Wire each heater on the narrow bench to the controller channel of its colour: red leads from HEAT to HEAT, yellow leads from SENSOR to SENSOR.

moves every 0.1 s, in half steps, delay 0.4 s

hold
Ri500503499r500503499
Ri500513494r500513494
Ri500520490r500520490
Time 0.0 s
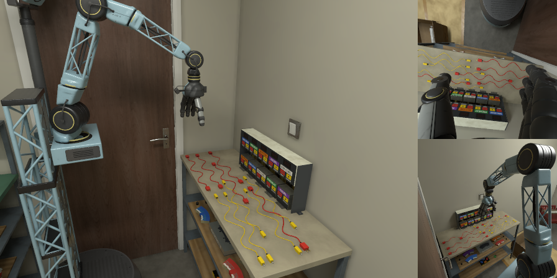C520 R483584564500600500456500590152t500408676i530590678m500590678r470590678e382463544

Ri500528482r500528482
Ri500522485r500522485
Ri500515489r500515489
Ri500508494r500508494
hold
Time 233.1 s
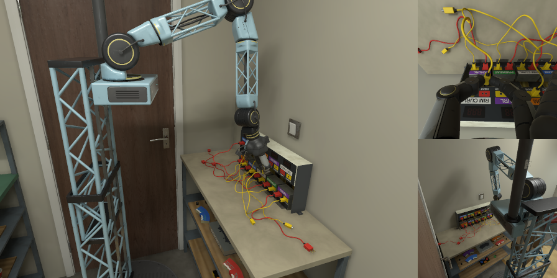C520 R567635529536593511471500596007t500483675i530627655m500513677r470626655e527459544

R511506508
R509504505501498498500
hold
hold
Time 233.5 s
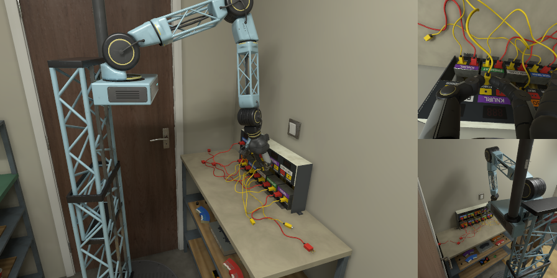C520 R570637536534593515459500591007t500483675i530627655m500513677r470626655e528460544

R501500498
hold
hold
hold
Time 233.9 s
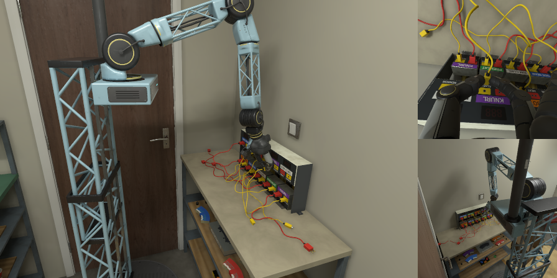C520 R572638537534593516458500591007t500483675i530627655m500513677r470626655e528461544

R507500504
R514502507
R519502508
R520500509
R520498509
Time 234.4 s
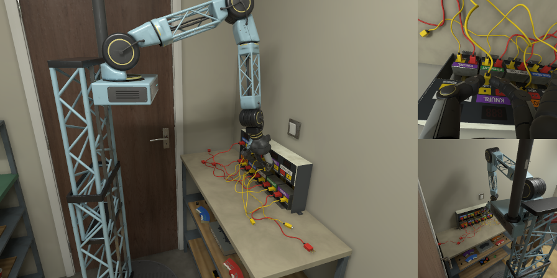C520 R572638537534593516458500591007t500483675i530627655m500513677r470626655e528461543

R520500506
R520500506
R518500505
R517500507
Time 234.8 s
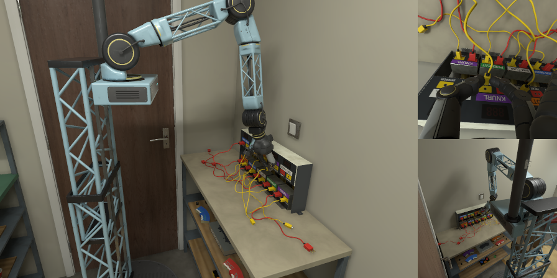C520 R576638539534593516458500591007t500483675i530627655m500513677r470626655e529462542

R517500507500500500500
R521502507
R528504508
R528506508
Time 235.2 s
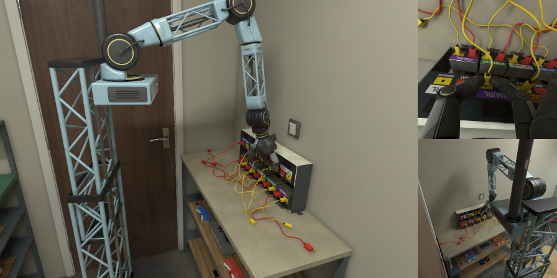C520 R580638540534593516458500591007t500483675i530627655m500513677r470626655e530462540

R521504507
hold
R521506507
hold
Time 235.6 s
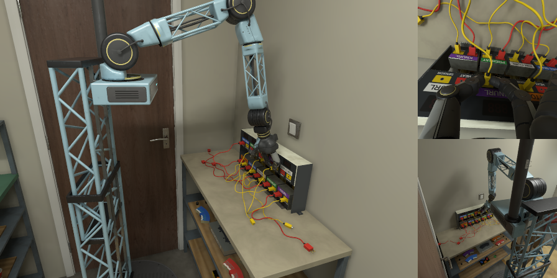C520 R582638541533593516458500591007t500483675i530627655m500513677r470626655e530463539

hold
R513504505
R506502501
R500502500
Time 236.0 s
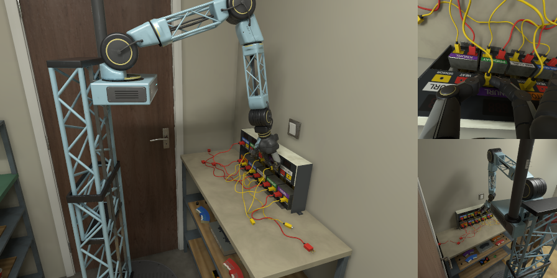C520 R582638541533593516458500591007t500484674i530627655m500514676r470626655e530463538

R496500498
R495500497
R493500496
hold
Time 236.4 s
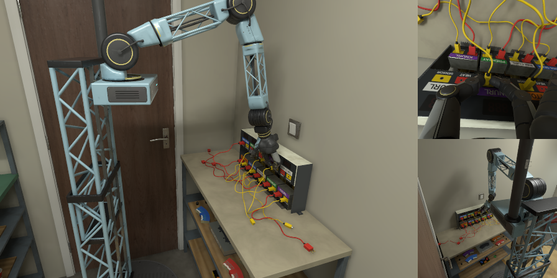C520 R582638541534593516458500591007t500484674i530627655m500514677r470626655e530462539

hold
Rt500490500m500506499
Rt500487499
Rm500507499
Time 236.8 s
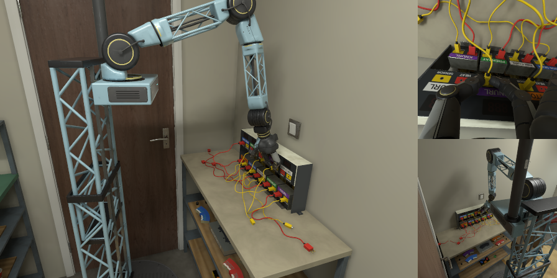C520 R582638541534593516458500591007t500483675i530627655m500513677r470626655e530462540

Rt500491499m500508499
Rt500500501m500505501
Rt500503502m500502502
Rt500504502m500499502
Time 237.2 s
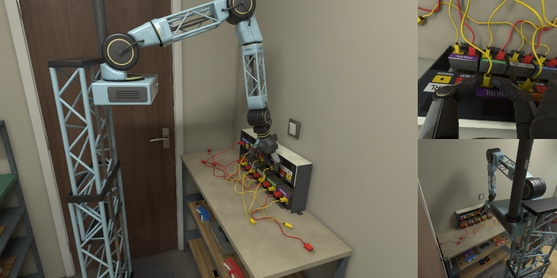C520 R581638540534593516458500591021t500474674i530627655m500518676r470626655e530462540

Rt500503501
Rm500498501
hold
hold
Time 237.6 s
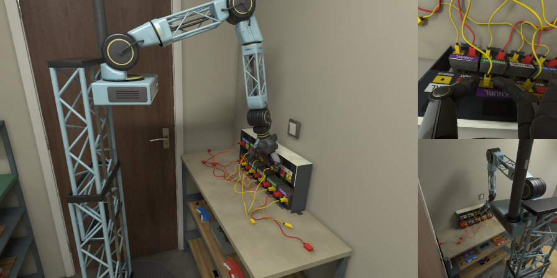C520 R581638540534593516458500591026t500473675i530627655m500522677r470626655e530462540

hold
R493490496i500498502m500501500r500499502
R485482494t500501500i500497502m500498499r500498502
R477474492502506501500t500504499i500496504m500492498r500496504
R470472489504512502500t500501500i500499501m500501500r500499501
R469470486504520502500t500503499i500499501m500496498r500498501
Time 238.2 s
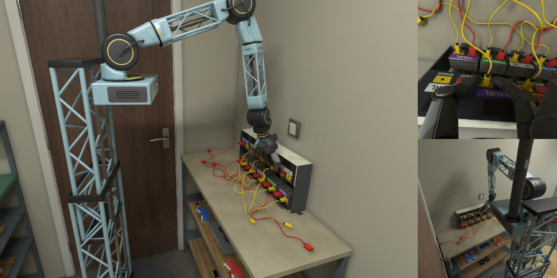C520 R581638540534593516458500591022t500475675i530627655m500521678r470626655e530462540

R467472485505528503500t500500501i500500499m500505501r500501499
R470472484508536502500i500501499
R466474482510542503500i500504496
R467476480512548502500
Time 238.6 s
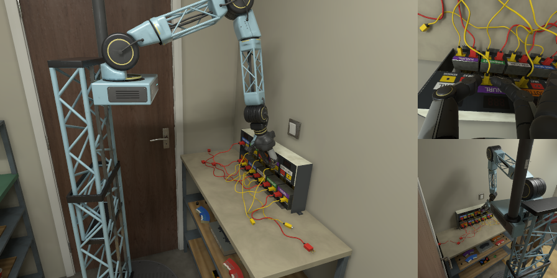C520 R575632538534593515464498593018t500477675i530624657m500517677r470623658e526455541

R467478480512550502500
R469478481512550502500
R466478482512550502500i500503497
R466478480512550502500
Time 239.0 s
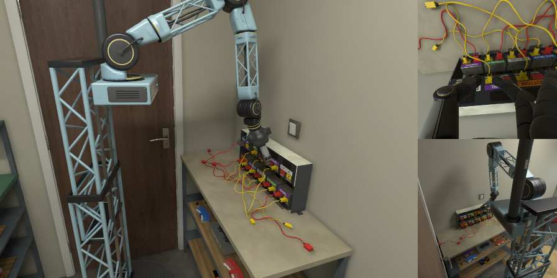C520 R568626534537592511492491599021t500477676i530622660m500521678r470625657e523449541

R467478478512550502500
R467480478513550500500
R468480479513550500500i500503497
R468482479513550500500
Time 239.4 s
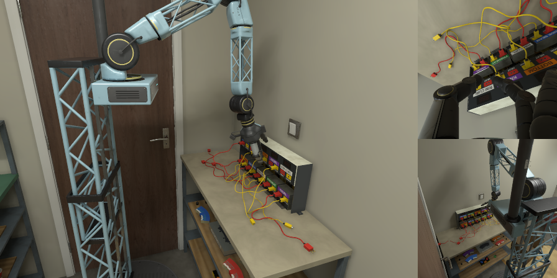C520 R561621530539592506530482594021t500477676i530621660m500521678r470625657e520443539

R467482476514550499500e493480474
R468482474513550498500i500503497e492480473
R469484472513550498500
R469486472513550498500
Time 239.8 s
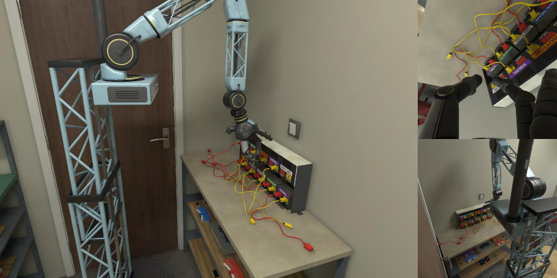C520 R554617525539592500563473573021t500477676i530621661m500521678r470625657e518438535

R469486472513550498500i500503497
R470486471513550498500
R471488469514550496500i500503497
R472490467514550496500i500503497
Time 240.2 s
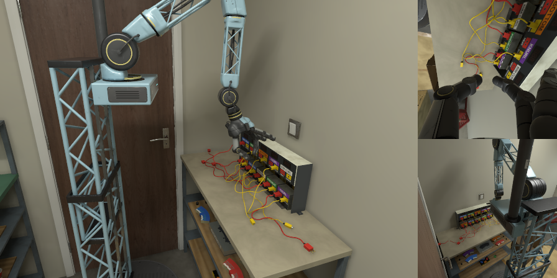C520 R547613519540591494584466541021t500477676i530619662m500521678r470625657e516434529

R473492465512550495500
R478494464512550495500
R478500464512550495500
R485506460513550493500i500506495
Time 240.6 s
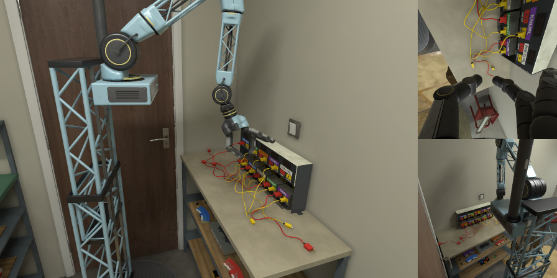C520 R542610513539591489592461508021t500477676i530617663m500521678r470625657e516432524

R492514460511550492500
R502522462511550492500
R509526471511550492500i500505496
R511532474511550492500i500505496
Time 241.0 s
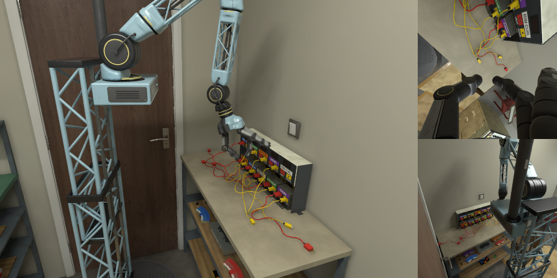C520 R536609504537591482584459465021t500477676i530616665m500521678r470625657e516431513

R516536479512548490500i500505496
R517538482510548489500i500504496
R518538487510550489500
R518538491510550489500
